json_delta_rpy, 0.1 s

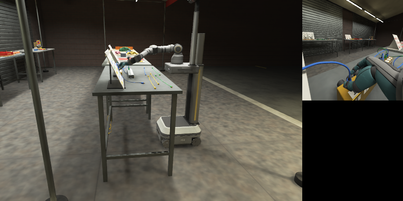R 694 175 912, 67 23 -70, 46 -87 16, 14, tips 13 20 105, 13 58 105, 6 37 60. Base. Camera 681 2098 1203, -15 -94 -31, -99 15 2

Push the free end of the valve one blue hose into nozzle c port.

{"arm": {"position": {"x": -3.9, "y": -1.2, "z": 10.3}, "middle": {"middle_x": -1.0, "middle_y": -0.1, "middle_z": 1.4}}}
